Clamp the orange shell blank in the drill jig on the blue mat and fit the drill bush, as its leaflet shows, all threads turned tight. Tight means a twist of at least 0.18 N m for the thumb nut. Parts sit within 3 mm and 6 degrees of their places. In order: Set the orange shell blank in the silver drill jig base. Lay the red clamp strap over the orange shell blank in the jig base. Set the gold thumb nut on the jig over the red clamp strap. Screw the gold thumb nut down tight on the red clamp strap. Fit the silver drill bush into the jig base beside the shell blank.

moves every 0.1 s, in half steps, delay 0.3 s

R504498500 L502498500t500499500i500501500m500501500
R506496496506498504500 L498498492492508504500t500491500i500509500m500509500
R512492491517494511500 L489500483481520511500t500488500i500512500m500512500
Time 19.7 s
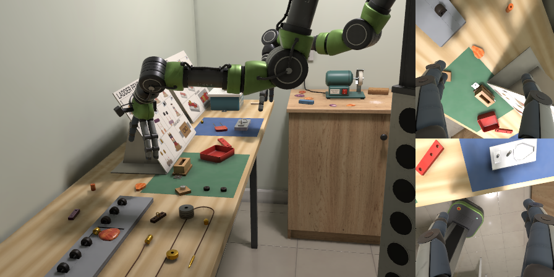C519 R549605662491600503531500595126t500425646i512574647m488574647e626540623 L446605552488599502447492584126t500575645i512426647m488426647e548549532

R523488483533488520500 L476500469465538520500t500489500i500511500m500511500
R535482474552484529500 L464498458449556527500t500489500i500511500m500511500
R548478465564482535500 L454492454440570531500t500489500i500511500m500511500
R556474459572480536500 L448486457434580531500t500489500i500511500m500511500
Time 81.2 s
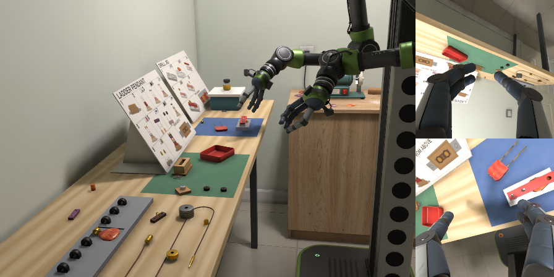C519 R531608662446584496544532584112t500435646i512564647m488563647e652566698 L556601572429570497513510401032t500525645i512476647m488476646e669537557

R501490400488488499500
R503504438490492499500
R503510472
hold
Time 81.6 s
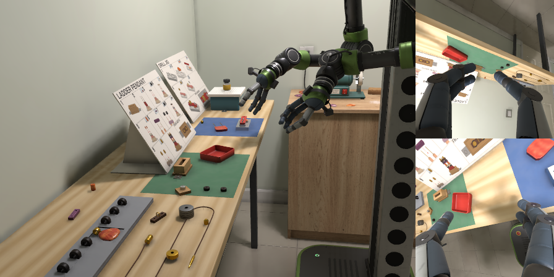C519 R531602637442580484537543582112t500435646i512564647m488563647e647566702 L556601572429571497513510401032t500525645i512476647m488476646e669537557

hold
hold
hold
hold
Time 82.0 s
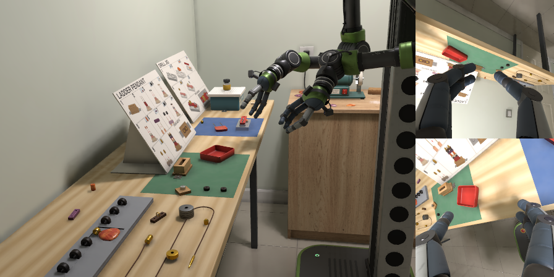C519 R531603632443580480535546582112t500435646i512564647m488563647e644567702 L556601572429571497513510401032t500525645i512476647m488476646e669537557

hold
R500500500
R498500500
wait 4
B500502500
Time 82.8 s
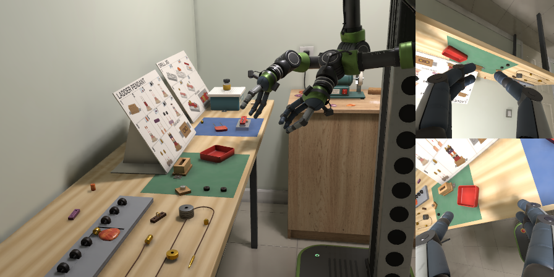C519 R531603631443579479535546581112t500435646i512564647m488563647e643567701 L556601572429571497513510401032t500525645i512476647m488476646e669537557

B501507500
B502514500
B502522500
B503530500
B504537500
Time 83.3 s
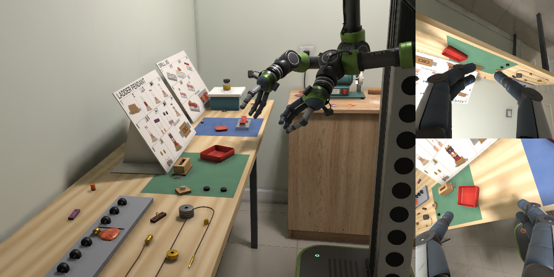C519 R531603631443579479535546581112t500435646i512564647m488563647e643567700 L556601572429571497513510401032t500525645i512476647m488476646e669537556

B505543500
B505548500
B506553500
B506557500
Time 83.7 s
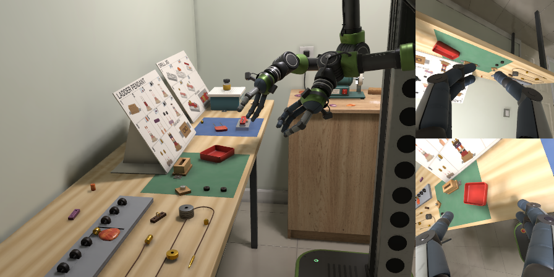C519 R527603620443579479535546581112t500435646i512564647m488563647e639567689 L552601561429570497513510401032t500525645i512476647m488476646e665537546

B506561500
B507565500
B507567500
B507569500
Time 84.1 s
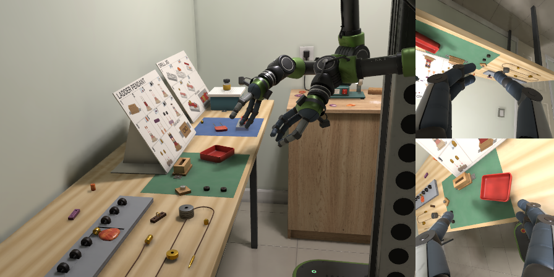C519 R520603599443579479535546581112t500435646i512564647m488563647e632567669 L545601540429571497513510401032t500525645i512476647m488476646e658537525

B507569500
B508570501
B508568501
B507567500
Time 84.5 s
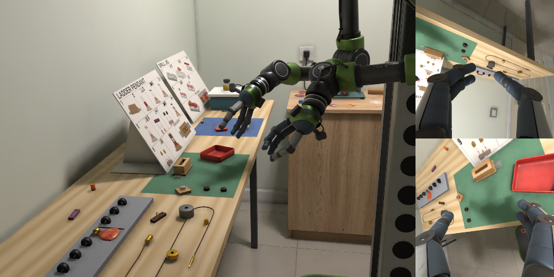C519 R511603572443579479535546581112t500435646i512564647m488563647e623567642 L536601513429571497513510401032t500525645i512476647m488476646e649537498

B507564500
B507561500
B506557500
B505553500
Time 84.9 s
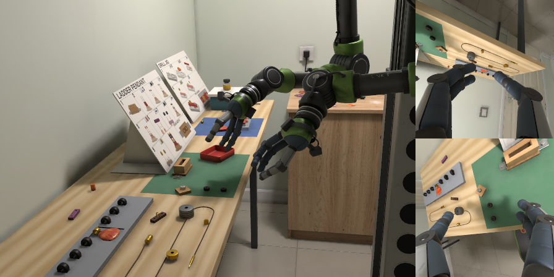C519 R501603545443580479535546582112t500435646i512564647m488563647e613567615 L526601486429571497514510401032t500525645i512476647m488476646e639537471

B505548500
B505541500
B504535500
B503528500
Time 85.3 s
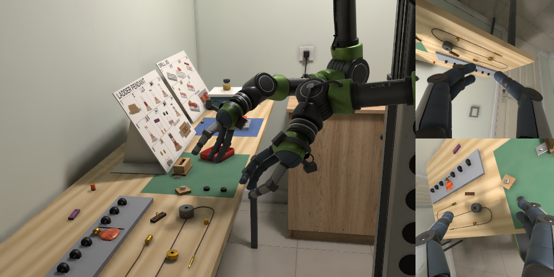C519 R493603521443580479535546582112t500435646i512564647m488563647e605567592 L518601462429571498513510401032t500525645i512476647m488476646e631537448

B502521500
B501514500
hold
hold
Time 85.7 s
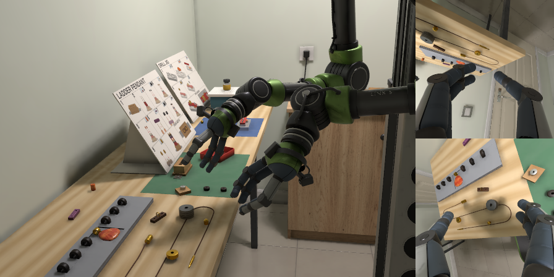C519 R488603507443580479535546582112t500435646i512564647m488563647e600567577 L513601447429571498513510401032t500525645i512476647m488476646e626537433

hold
hold
hold
hold
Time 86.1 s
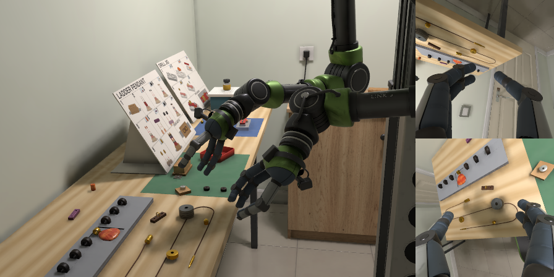C519 R487603503443580479535546582112t500435646i512564647m488563647e599567574 L512601444429571498513510401032t500525645i512476647m488476646e625537429

R491480484496502500500t500502500i500498500m500498500
R478462465490504503500t500511500i500490500m500490500
R452458424482506501500t500512500i500489500m500489500
R430472387478504495500t500511500i500489500m500489500
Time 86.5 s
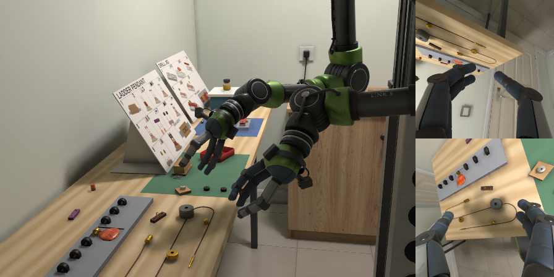C519 R487603504443579479535546582112t500435646i512564647m488563647e599567574 L512601445429571497514510401032t500525645i512476647m488476646e625537430

R419488356483500485500t500511500i500489500m500489500
R422498342493494474500t500511500i500489500m500489500
R444508343510486459500t500511500i500489500m500489500
R471520355525480449500t500511500i500488500m500488500
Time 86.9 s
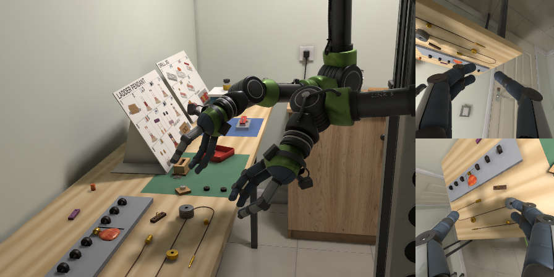C519 R481598494442578475537553577090t500446646i512553647m488553647e591568569 L512601445429571497514510401032t500525645i512476647m488476646e625537430

R498546378537478440500t500512500i500488500m500488500
R513572403541482440500t500512500i500488500m500488500
R515586437539488448500t500512500i500488500m500489500
R510588463534494456500t500504499i500497499m500497499
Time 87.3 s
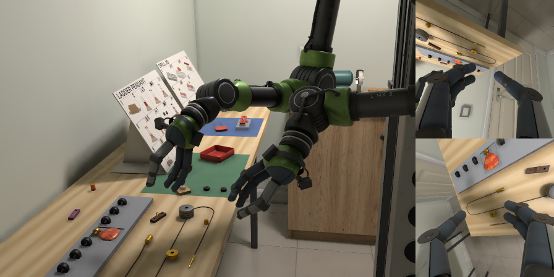C519 R470599467460588474542543580063t500460646i512540647m488539647e567565550 L512601444429571497514510401032t500525645i512476647m488476646e625537430

R505574488525498471500t500503500i500497500m500497500
R504558498515500483500t500503499i500498499
R502536502t500506499i500495499m500495499
R502516502502500498500t500501500i500499500m500499500
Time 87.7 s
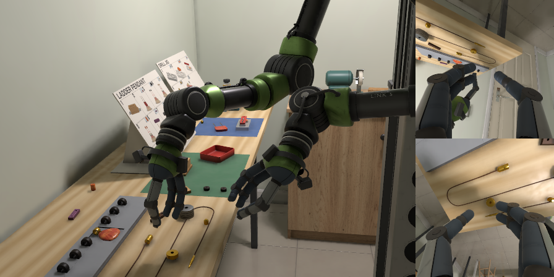C519 R472613454492599493544510590037t500473646i512527647m488527647e548553532 L512601444429571497514510401032t500525645i512476647m488476646e625537430

R502504502t500503499i500498500m500497499
Rt500498501i500499501m500500501
hold
hold
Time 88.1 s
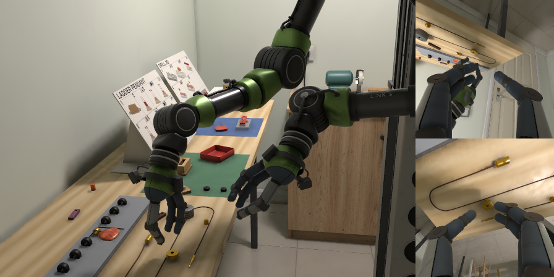C519 R473621454500600500544500590031t500476645i512525646m488524646e543548527 L512601444429571497514510401032t500525645i512476647m488476646e625537429

hold
R502498502
hold
R504498502
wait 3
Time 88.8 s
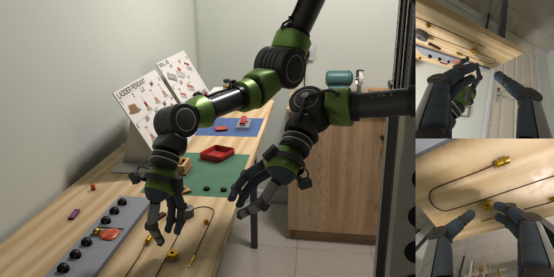C519 R473621454500600500544500590032t500475646i512524647m488524647e543549527 L512601444429571497514510401032t500525645i512476647m488476646e625537430

R504510502
R506522500
R508538500
R510544499
R508542500
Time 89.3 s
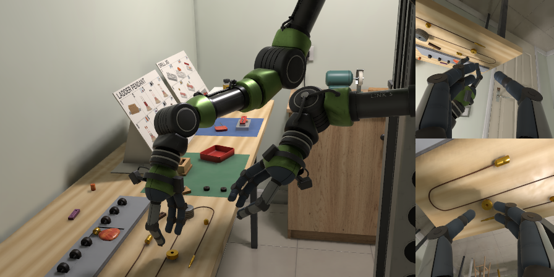C519 R473621454500600500544500590032t500475646i512524647m488524647e543549527 L512601444429571497514510401032t500525645i512476647m488476646e625537430

R506532502
R502522502
R502516502
R500510502
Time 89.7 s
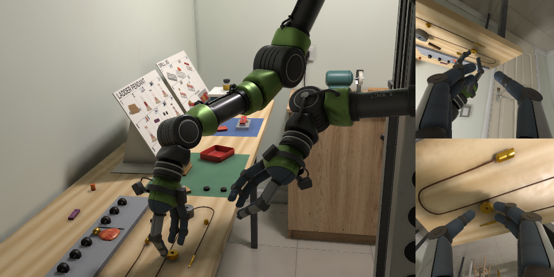C519 R474628454500600500544500590032t500475646i512524647m488524647e543548526 L512601444429571497514510401032t500525645i512476647m488476646e625537430

R502506502
R502504502
hold
hold
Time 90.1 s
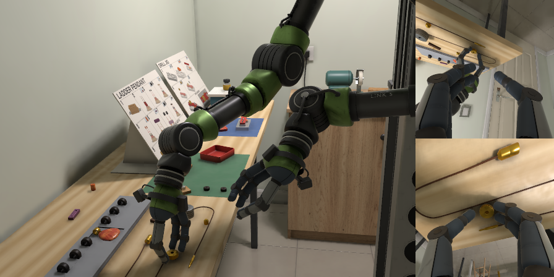C519 R474631454500600500544500590032t500475646i512524647m488524647e542546525 L512601444429571497514510401032t500525645i512476647m488476646e625537430

hold
Rt500505500i500495500m500494500
Rt500506500i500494500
Rt500506500i500494500m500493500
Rt500506500i500494500m500493500
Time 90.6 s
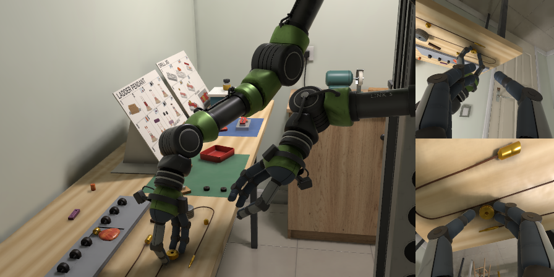C519 R474632454500600500544500590032t500475646i512524647m488524647e541546525 L512601444429571497514510401032t500525645i512476647m488476646e625537430

Rt500506500i500494500m500493500
Rt500502499i500498499m500497499
Rt500505497i500497498m500496497
Rt500509496i500494497m500493497
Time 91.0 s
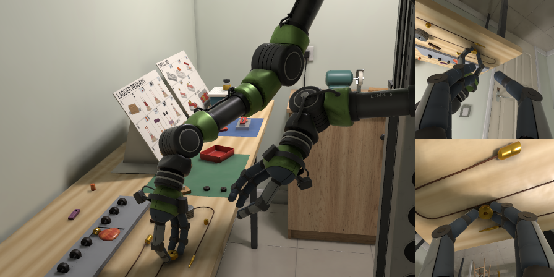C519 R474632454500600500544500590020t500481646i512518647m488518648e541546525 L512601444429571497514510401032t500525645i512476647m488476646e625537430

Rt500510496m500492497
R502494500i500493498
R502490500
R502484502
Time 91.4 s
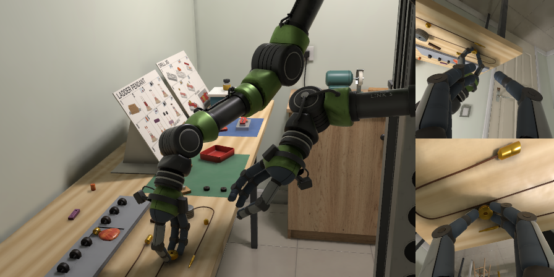C519 R474632454500600500544500590018t500482645i512517647m488517647e542546525 L512601444429571497514510401032t500525645i512476647m488476646e625537430

R502478502
R500470502
R500464502
R500470502
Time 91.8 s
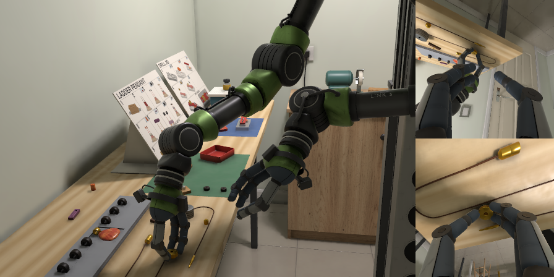C519 R474631453500600500544500590017t500482645i512516647m488517647e542547525 L512601444429571497514510401032t500525645i512476647m488476646e625537430

hold
R502494502
hold
hold
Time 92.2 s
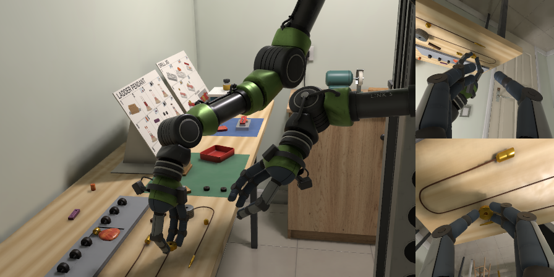C519 R474626453500600500544500590017t500482645i512516647m488517647e543548526 L512601444429571497514510401032t500525645i512476647m488476646e625537430

R502474502496498504500
R505450510493496510500
R512432541487494519500
R522428579485492527500
R534438622489492527500
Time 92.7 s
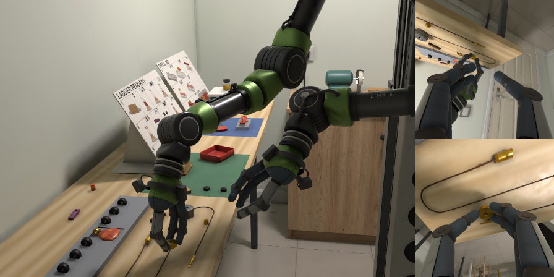C519 R474625453499600500544501590017t500482645i512516647m488517647e544549527 L512601444429571497514510401032t500525645i512476647m488476646e625537430

R540450654495492522500
R543466672501496516500
R543478680505498512500
R545484684509502510500
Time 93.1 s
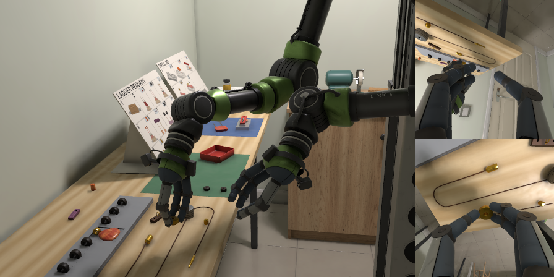C519 R476614463487599492539513591017t500482645i512516647m488517647e556560540 L512601444429571498513510401032t500525645i512476647m488476646e625537430

R545488684512504505500
R546490686514508503500
R544494686514512501500
R544496686514516499500
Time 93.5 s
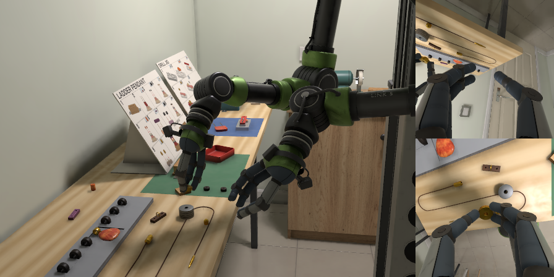C519 R483609492478597493536515592017t500482645i512516647m488517647e574567558 L512601445429571497514510401032t500525645i512476647m488476646e625537430

R544496686512520495500
R541496684512524495500
R541498684512526493500
R541498684512530493500
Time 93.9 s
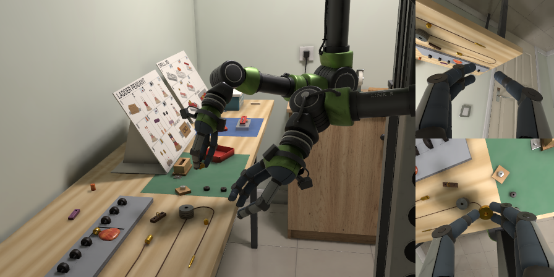C519 R490607523477597501541509591017t500482645i512516647m488517647e591568568 L512601445429571497513510401032t500525645i512476647m488476646e625537430

R543498684510532493500
R541500684508536494500
R541500682508536494500
R541502684508536494500
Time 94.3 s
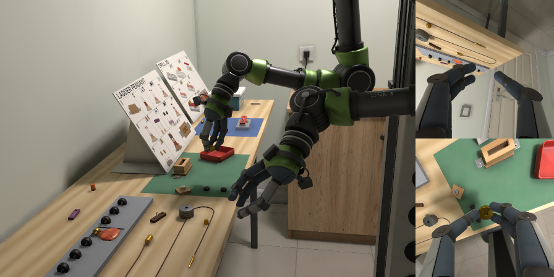C519 R497607554480598509554503584017t500482645i512516647m488517647e603567566 L512601445429571497513510401032t500525645i512476647m488476646e625537430

R541500684508536496500t500508498
R542500686506534496500
R542500686506532496500
R542502686504528496500
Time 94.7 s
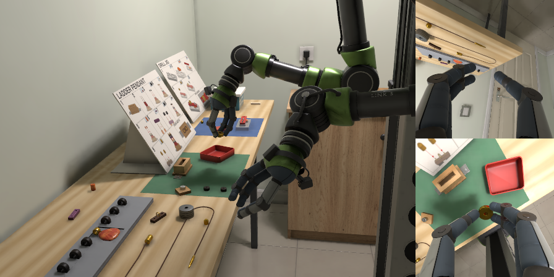C519 R505606584486598516569499572017t500482645i512516647m488517647e604566559 L512601445429571497513510401032t500525645i512476647m488476646e625537430

R542502688504524496500
R544502688504518496500
R544502688502514496500
R544502688498508494500
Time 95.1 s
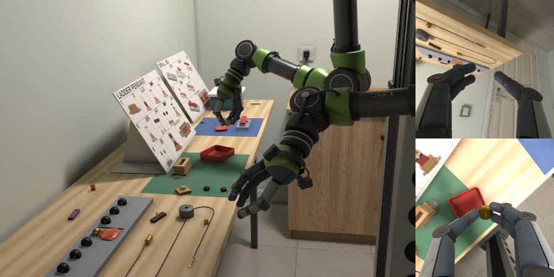C519 R512606615491598520581496558017t500482645i512516647m488517647e594568558 L512601445429571497513510401032t500525645i512476647m488476646e625537430

R544502688496504494500
R542502688490500493500
R541504682484496493500
R536506658478492493500
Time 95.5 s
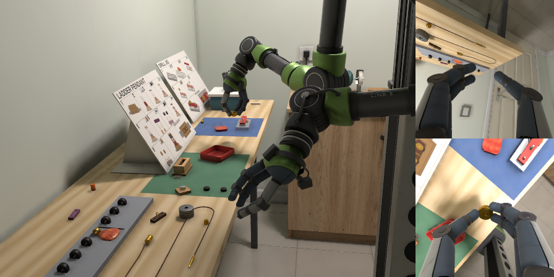C519 R519607646495598521586494551017t500482645i512516647m488517647e582568572 L512601445429571497513510401032t500525645i512476647m488476646e625537430

R531510629474490495500
R520518581478492495500
R512526541484494497500
R505522512
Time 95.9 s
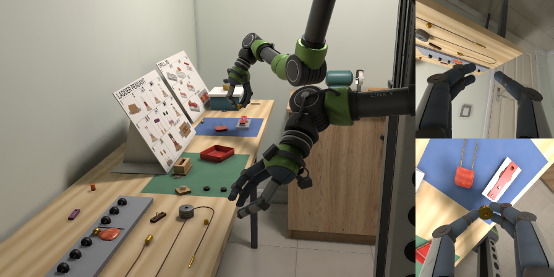C519 R525608673498599514585495552017t500482645i512516647m488517647e573561599 L512601445429571497513510401032t500525645i512476647m488476646e625537430

hold
hold
hold
hold
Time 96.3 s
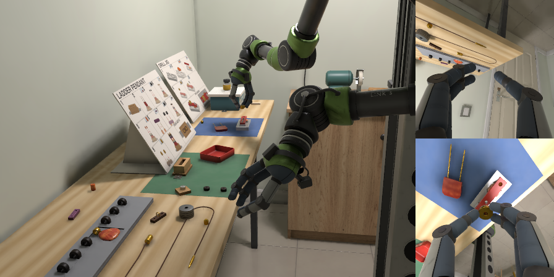C519 R528612687500600501583500556017t500482645i512516647m488517647e570553614 L512601445429571497513510401032t500525645i512476647m488476646e625537430

hold
hold
R500498496
R500498494
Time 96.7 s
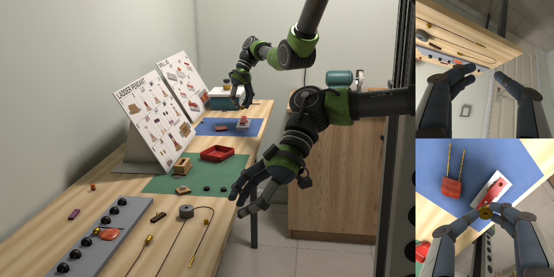C519 R528613687500600500582500557017t500482645i512516647m488517647e570553615 L512601445429571497513510401032t500525645i512476647m488476646e625537430

hold
hold
hold
R502508498
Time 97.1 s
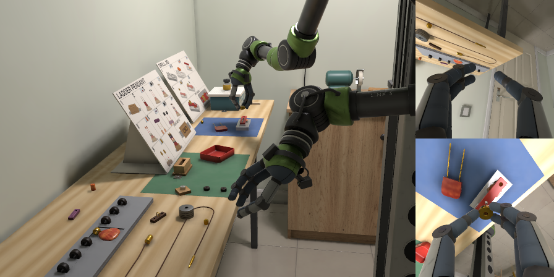C519 R528613687500600500582500557017t500482645i512516647m488517647e570553615 L512601445429571497514510401032t500525645i512476647m488476646e625537430

R504520498
R506532498
R506536498498500500500
R504532498
R502522500
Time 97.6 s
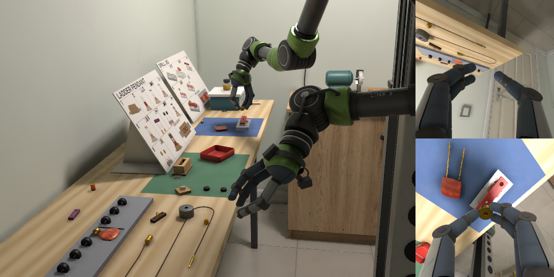C519 R528614686500600500582500557017t500482645i512516647m488517647e570553614 L512601445429571497514510401032t500525645i512476647m488476646e625537430

R500512500
R500504498
hold
hold
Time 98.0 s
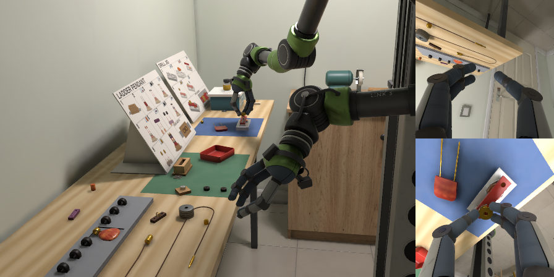C519 R529620686500600499582500557017t500482645i512516647m488517647e570553615 L512601445429571497514510401032t500525645i512476647m488476646e625537430

hold
hold
R502500500502502500500
R502504500
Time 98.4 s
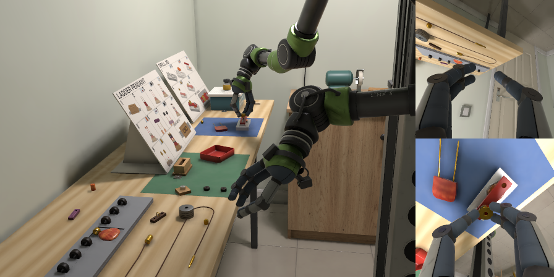C519 R529621686500600499582500557017t500482645i512516647m488517647e570553615 L512601445429571497514510401032t500525645i512476647m488476646e625537430

R502506500
R502510498
R500510498
R500510498
R500506498
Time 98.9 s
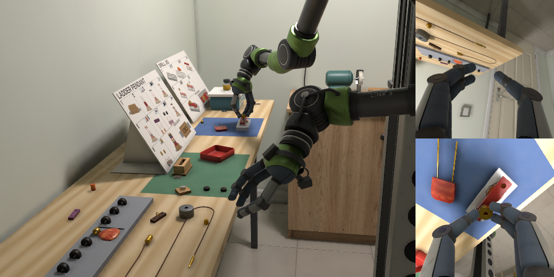C519 R529622687500600500583500556017t500482645i512516647m488517647e570553615 L512601445429571497514510401032t500525645i512476647m488476646e625537430

Rt500507498i500494498m500493498
hold
Rt500508497i500493497m500492497
hold
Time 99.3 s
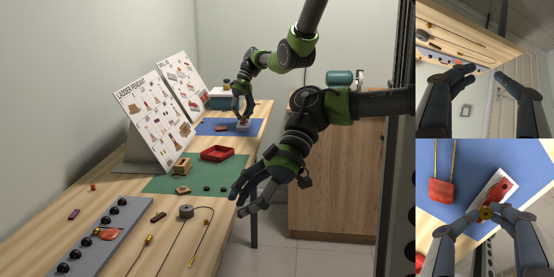C519 R529623687500600500583500556017t500482645i512516647m488517647e570552616 L512601445429571497514510401032t500525645i512476647m488476646e625537430

hold
Rt500504499i500497499m500496499
Rt500500501i500500501m500500501
Rt500498500i500502500m500502500
Rt500497500i500503500m500503500
Rt500497500i500503500m500503500
Rt500498500
Rm500502500
Ri500501500
R500494498
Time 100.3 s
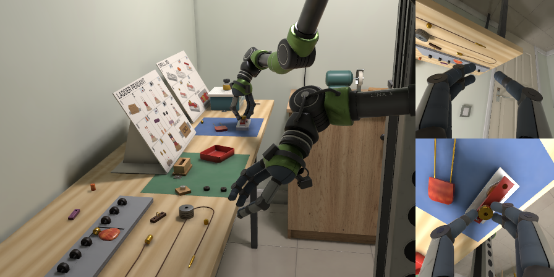C519 R529624687500600500583500556022t500479646i512519646m488519647e570553616 L512601445429571497514510401032t500525645i512476647m488476646e625537430

R500488498
R500482498
R502478498
R502478498
hold
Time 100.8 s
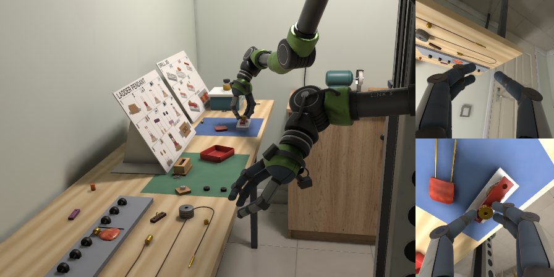C519 R529623687500600500583500556026t500478646i512521647m488521647e570553615 L512601445429571497514510401032t500525645i512476647m488476646e625537430

hold
hold
hold
R500498498500468500500t500506500i500495500m500494500
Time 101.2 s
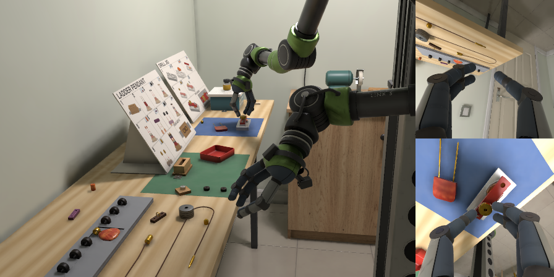C519 R529620687500600500583500556026t500478646i512521647m488521647e570553615 L512601445429571497514510401032t500525645i512476647m488476646e625537430

R500498498500442500500
R498498498500444500500t500505500i500495500m500494500
Rt500504499i500497499m500496499
Rt500501500i500498500m500498500
Ri500499500
